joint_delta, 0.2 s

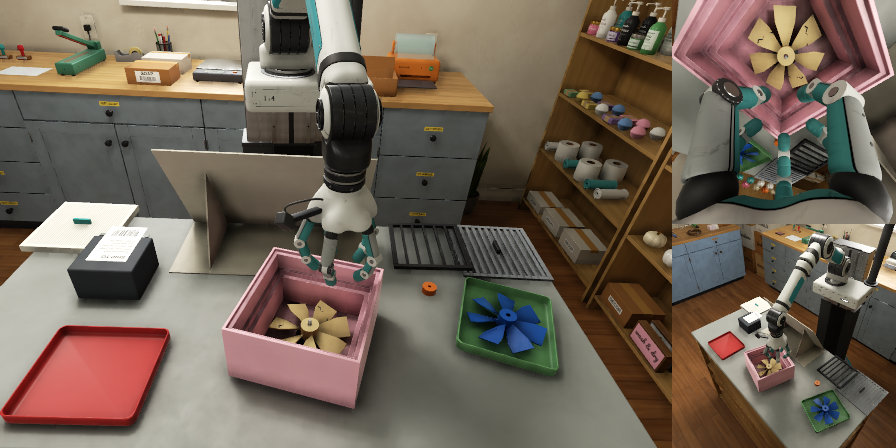R joints -5 48 78 0 55 -149, 698 60 164, 0 0 -100, -90 44 1, 60, tips 0 -38 146, 36 -12 147, 22 31 146, -22 31 147, -36 -12 146. Torso joints 804. Base. Camera 1216 -33 599, -82 13 -56, 13 99 5

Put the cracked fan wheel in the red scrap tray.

R534538460497500468501t500500500i500500500m500500500r500501500l500500500 B500500500
